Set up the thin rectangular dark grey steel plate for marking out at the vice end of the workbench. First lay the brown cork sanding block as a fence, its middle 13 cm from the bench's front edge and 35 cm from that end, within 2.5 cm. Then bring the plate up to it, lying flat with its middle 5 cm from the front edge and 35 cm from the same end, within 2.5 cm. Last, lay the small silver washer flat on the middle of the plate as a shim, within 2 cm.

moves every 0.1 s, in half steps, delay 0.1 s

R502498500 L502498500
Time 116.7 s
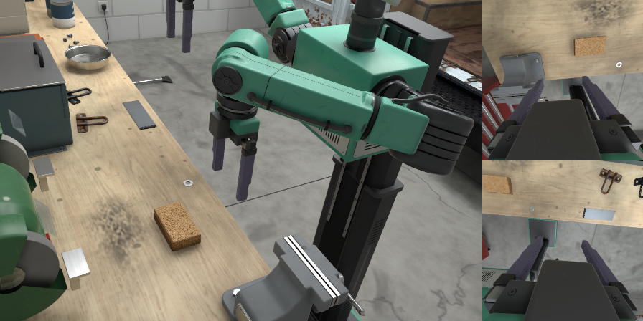C536 R473603504500600500451500587080e510564562 L508626408500600500451500587080e575578384

L495508505500486500500
L484524513500466500500
L474536520500452500500
L467538525500446500500
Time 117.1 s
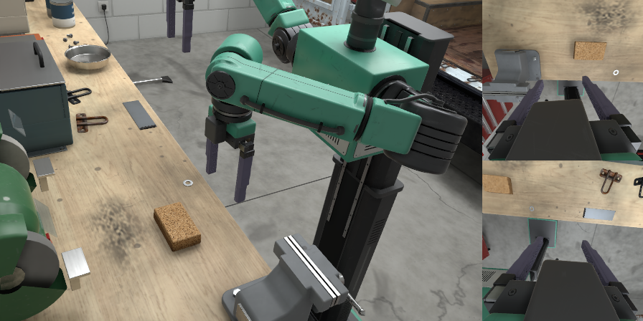C536 R473603503500600500451500587080e510564562 L503632411500600500429500571080e571579385

L467536525500444502500
L467534525500444502500
L467534525500444502500
L467536525500444502500e464502520
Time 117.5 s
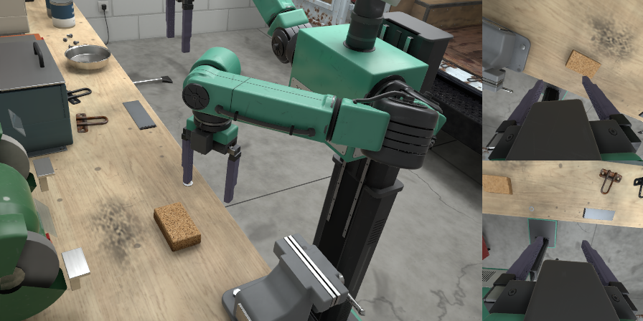C536 R473603504500600500451500587080e510564562 L496640416500600500407500536080e563580388

L468538523500442502500e464504520
L470538523500442502500e466508521
L472540522502444500500e468512519
L475544518502444500500
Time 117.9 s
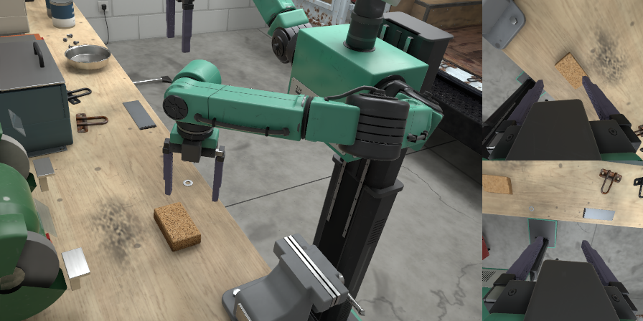C536 R473603504500600500451500587080e510564562 L489648420501600500400501499080e556581393

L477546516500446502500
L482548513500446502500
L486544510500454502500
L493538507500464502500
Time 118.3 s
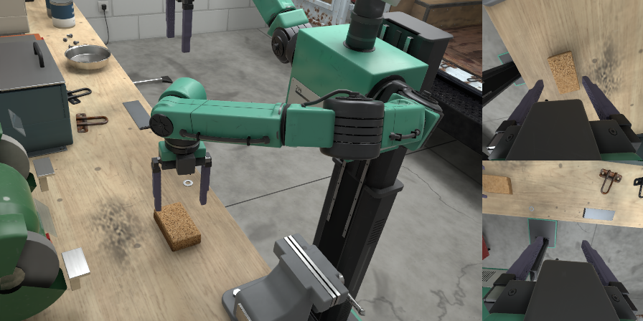C536 R473603504500600500451500587080e510564562 L485658424501600500408501461080e550585396

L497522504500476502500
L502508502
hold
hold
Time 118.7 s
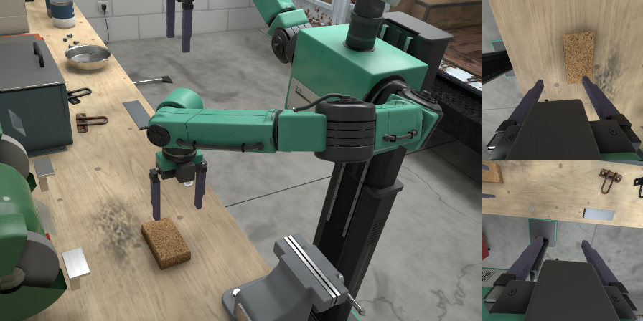C536 R473603504500600500451500587080e510564562 L484661424500600500413500451080e549587397

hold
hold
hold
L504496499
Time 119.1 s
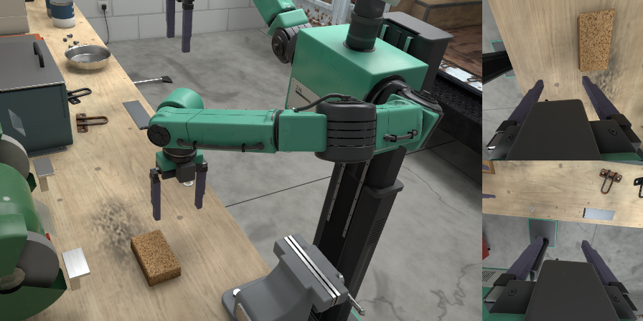C536 R473603504500600500451500587080e510564562 L484661424500600500413500451080e549587396

hold
hold
L503498496
L497500481
L488500461
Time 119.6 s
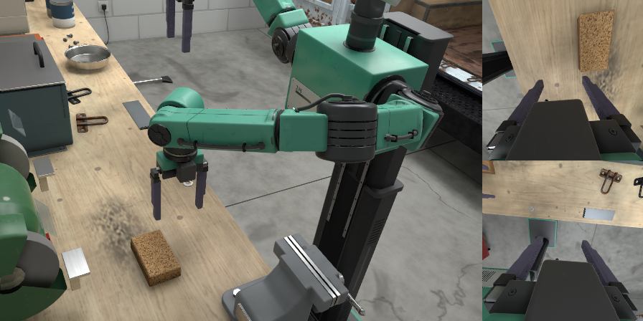C536 R473603504500600500451500587080e510564562 L484661423500600500413500451080e550587396

L480500440
L476500427500498500500
L478502429
L482500440
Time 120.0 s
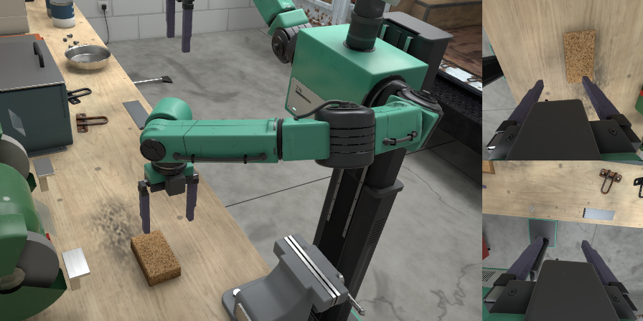C536 R473603504500600500451500587080e510564562 L479661410500600500413500451080e549590396

L487498457
L491498472
L496500485
hold
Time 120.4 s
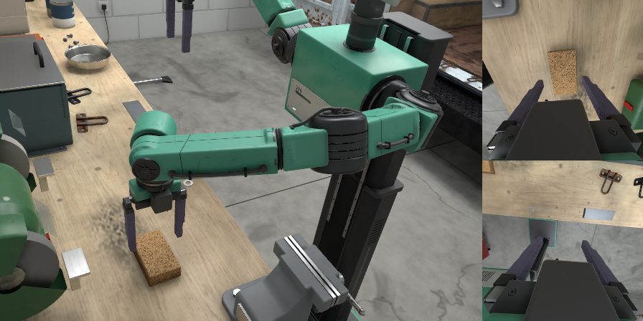C536 R473603504500600500451500587080e510564562 L476661402500600500413500451080e547592397

hold
hold
L504512501
L504528501
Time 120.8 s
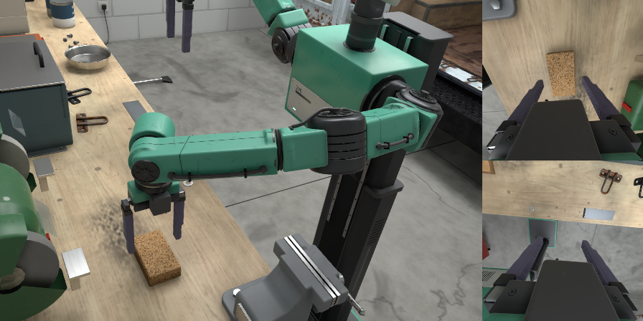C536 R473603504500600500451500587080e510564562 L476663402500600500413500451080e547593397

L504540501
L504542501
L502534500
L504522501
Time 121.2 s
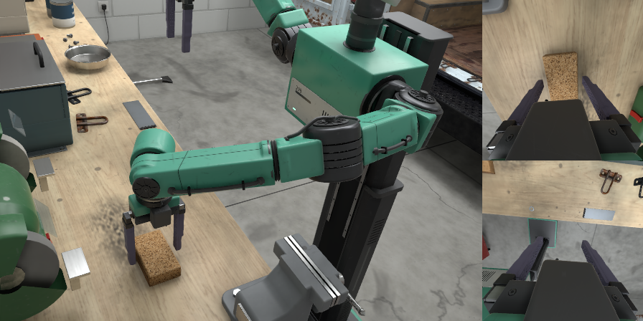C536 R473603503500600500451500587080e510564562 L476672402500600500413500451080e547597397

L504510501
hold
hold
hold
L502498500500500500470
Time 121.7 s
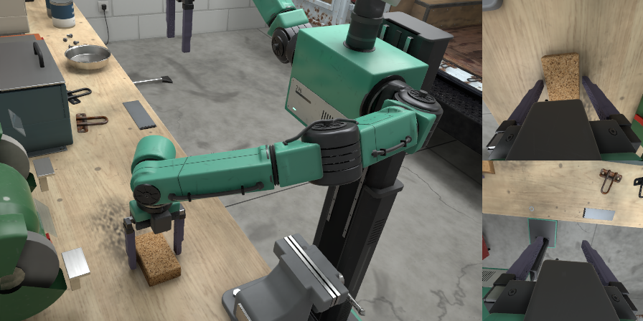C536 R473603504500600500451500587080e510564562 L476673402500600500413500451080e547597397

hold
hold
hold
L504492501
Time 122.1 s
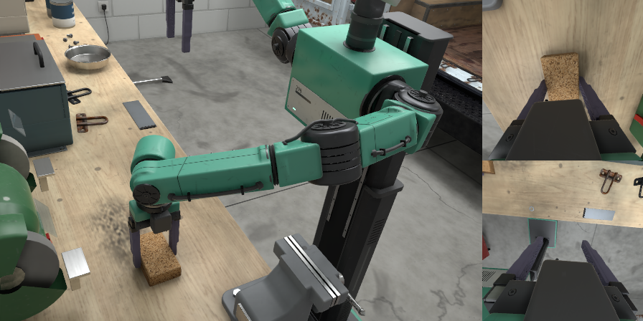C536 R473603504500600500451500587080e510564562 L476672402500600500413500451061e547597397

L504480501
L506470501
L510466504
L511474504
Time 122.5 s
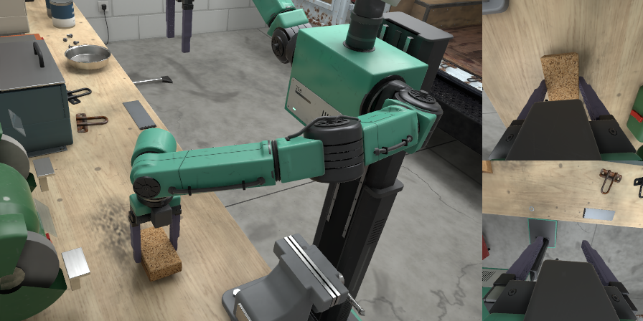C536 R473603504500600500451500587080e510564562 L477667402500600500413500451061e548594396

L508486501
hold
hold
hold
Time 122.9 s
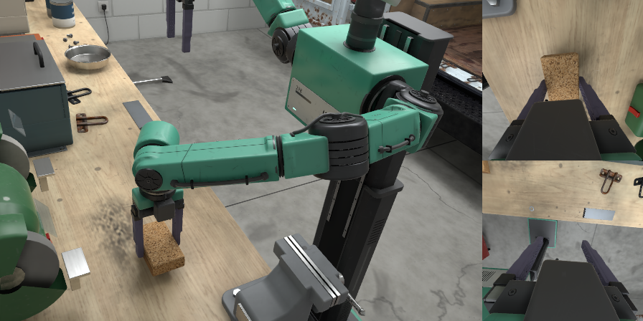C536 R473603503500600500451500587080e510564562 L477666402500600500413500451061e548594396

hold
L519494509
L537490519e525476482
L553490525
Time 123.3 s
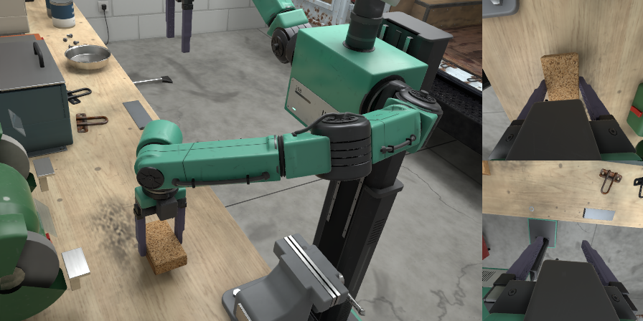C536 R473603504500600500451500587080e510564562 L482665405500600499413499451061e551591393

L562496529
L554512526
L539526519
L521532510
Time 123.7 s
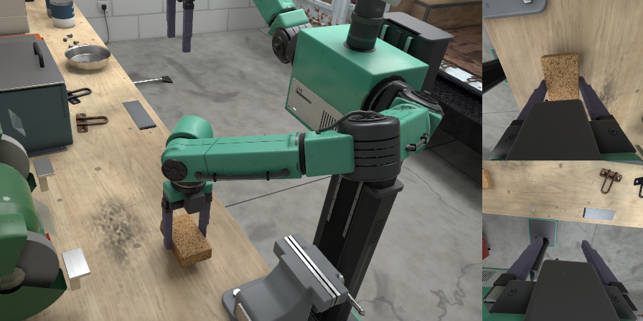C536 R473603504500600500451500587080e510564562 L491667409500600500413500451061e558589389

R502500500 L508530503
L504520501
L504510501
hold
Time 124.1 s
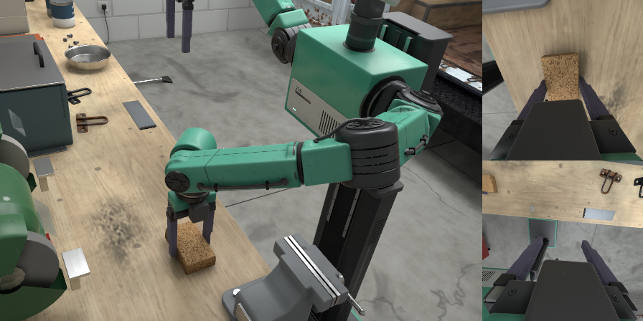C536 R473603504500600500451500587080e510564562 L492672410500600500413500451061e558591388

hold
hold
hold
L502500500500500502511
hold
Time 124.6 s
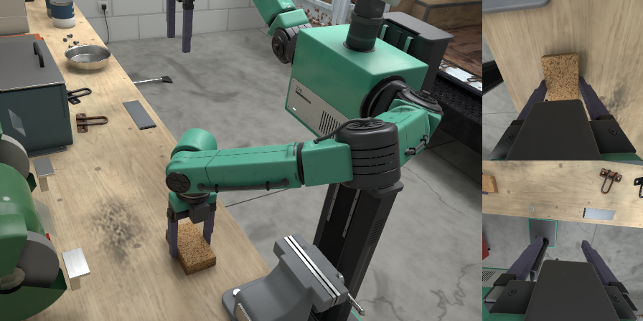C536 R473603504500600500451500587080e510564562 L492673410500600500413499451072e558591388

hold
hold
L502488500
L502472500
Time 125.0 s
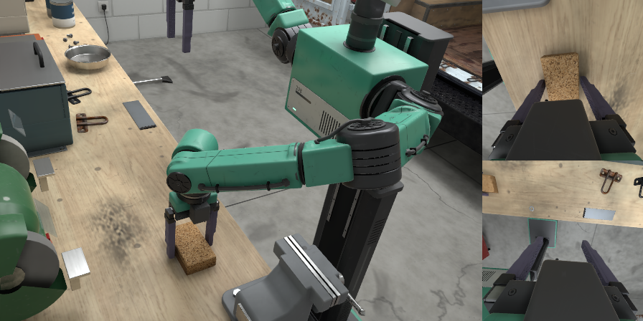C536 R473603504500600500451500587080e510564562 L492671410499600500413499451072e558590388

L502450500
L504428501
L507412497
L514404490
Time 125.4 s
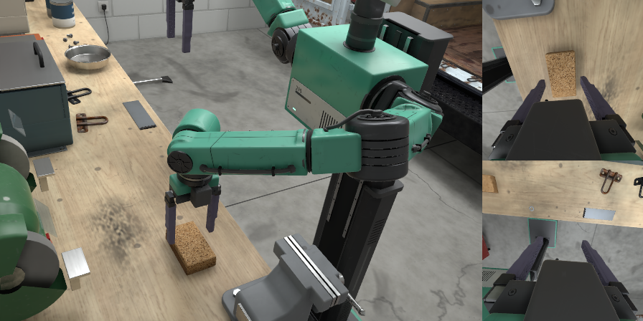C536 R473603504500600500451500587080e510564562 L493655409499600500413499451072e561585388

L525404484
L537410472500500498500e540466493
L551420462
L565436450
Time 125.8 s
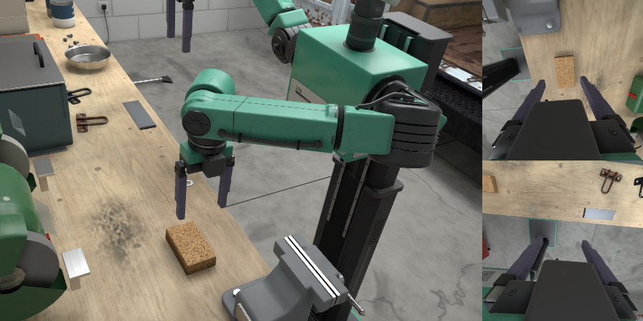C536 R473603504500600500451500587080e510564562 L501637403499600500413499451072e570578386

L575454444
L581470439
L584480437
L584486435
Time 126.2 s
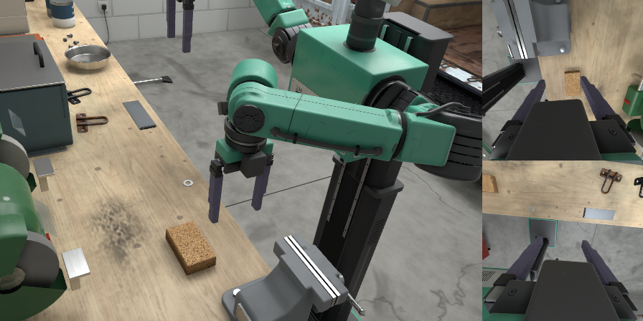C536 R473603503500600500451500587080e510564562 L518630389499600500413499451072e587580380

L579488440
L570492447e560520496
L558494455e547516500
L546494465
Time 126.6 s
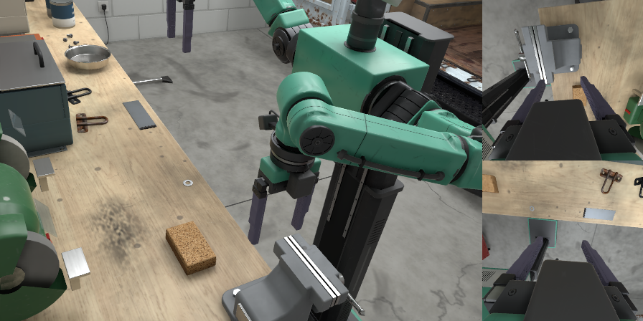C536 R474603503500600500451500587080e510564562 L532629378499600500413499451072e601585379

L532496477
hold
L504498499
hold
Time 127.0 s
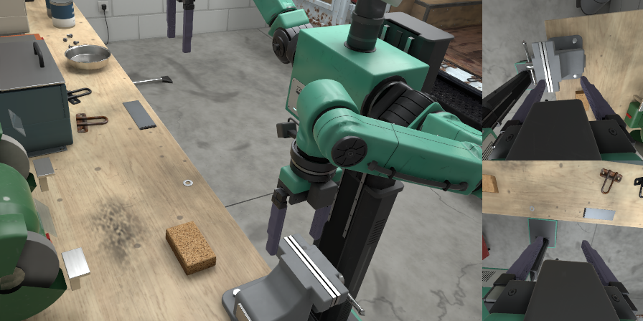C536 R473603503500600500451500587080e510564562 L534628376500600500413500451072e604587379

L502498502500500500500
R499500504
R494500509498508502500
R482504523497520504500
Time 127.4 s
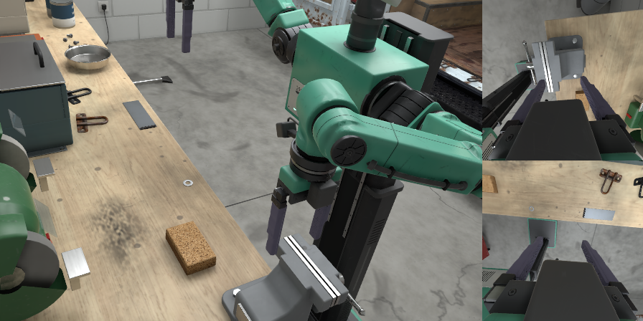C536 R472603505499600499455501589080e510565563 L534628376500600500413500451072e604587379

R467512541495532503500e507512519
R452520557493544505500e511520528
R444530570491556505500e510530534
R442542581491564503500e510540536
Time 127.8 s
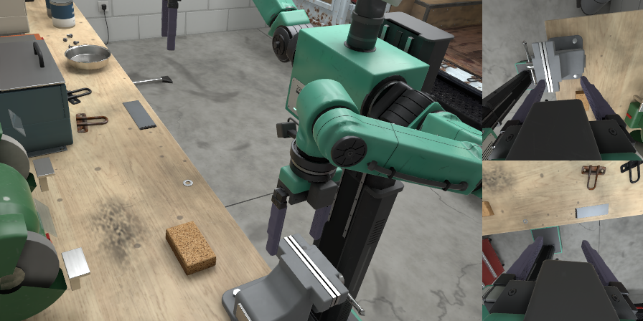C536 R461609517496600494489505599080e512569569 L534628376500600500413500451072e604587379

R443558586491570503500e510546536
R445574586492572499500e506556536
R452590581492572497500e501560531
R460606570495570493500e498564524
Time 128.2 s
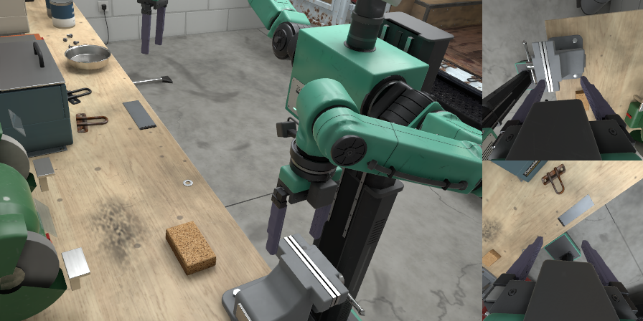C536 R450626535494599490541511591080e514582576 L534628376500600500413500451072e604587379

R466614555497564491500e491564515 L502500500
R473616538500558490500e483562505
R482614521504550490500e480564501
R487608506507542493500e475558494
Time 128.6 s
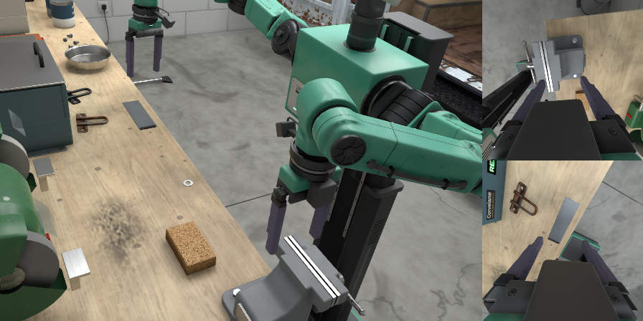C536 R445648542498600491571508570080e511595578 L534628376500600500413500451072e604587379

R491594494509534495500
R494580489509526495500
R496562489509520497500
R496546489506514501500e484520489
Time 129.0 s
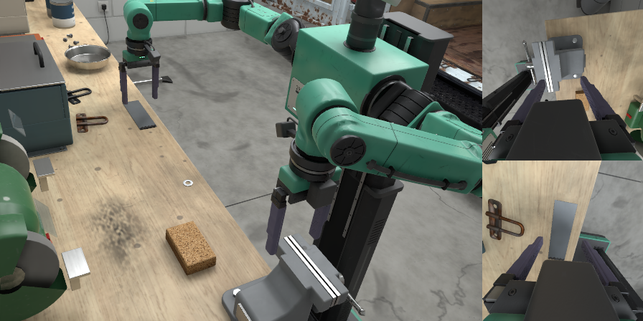C536 R442668540501600498585500552080e506604575 L534628376500600500413500451072e604587379

R497530491504510501500e489508492
R501512496
R502502500
hold
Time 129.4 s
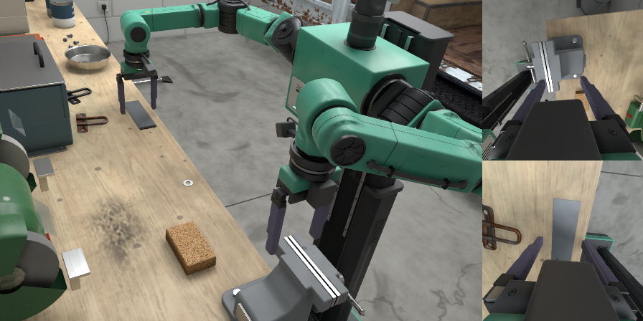C536 R442671539500600500587500549080e505605574 L534628376500600500413500451072e604586379

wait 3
R504498501
hold
R504496501
hold
hold
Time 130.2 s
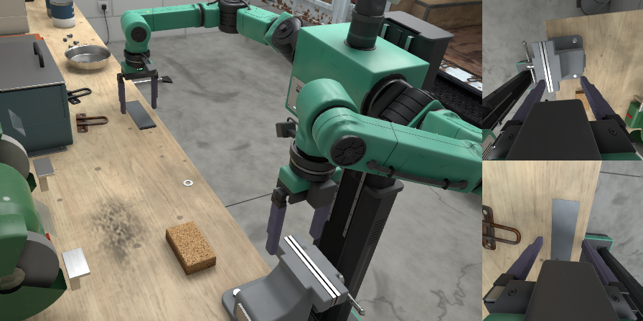C536 R442671539500600500587500550080e505605574 L534628376500600500413500451072e604586379

hold
R502512498502500500492
R505524497
R504522499
R502512498
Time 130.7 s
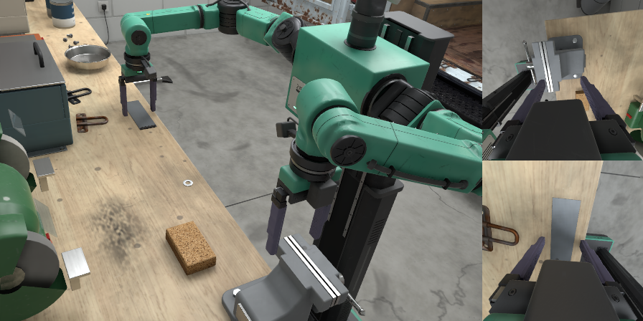C536 R442674538500600500587499550072e504606574 L534628376500600500413500451072e604586379

R502504500
R502504500500500500500
hold
hold
